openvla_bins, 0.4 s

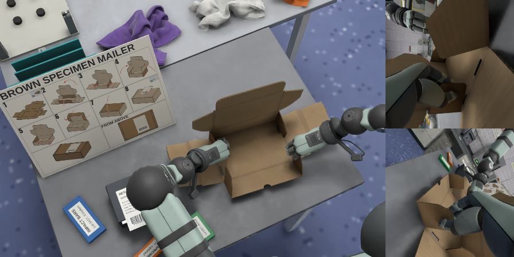R 290 75 1301, -18 34 92, -94 23 -27, 0, tips 13 32 104, 18 43 105, 3 44 105, -11 44 103. L 72 62 1345, 4 -14 99, -94 32 8, 0, tips 7 -35 102, 17 -45 106, 1 -44 104, -11 -43 102. Base. Camera 1287, -2 -40 -92

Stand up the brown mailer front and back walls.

122 117 139 75 144 127 0 129 135 122 128 124 126 128 125 126 128 127 128 128 128 128 128 128 128 0 128 128 128 128 128 128 128 128 128 128 128 128 128 128 128
